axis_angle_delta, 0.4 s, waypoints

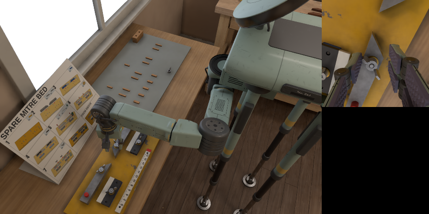R 540 391 73, 0 0 -100, 93 36 0, 40. Base. Camera 160 802 1007, 24 -57 -79, -92 -40 1

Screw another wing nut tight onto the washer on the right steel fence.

position: -0.1 -1.4 -0.8; rotation: -0.04 0.12 0.99 2.2; gripper: 3.9
base: 0.0 0.0 0.0
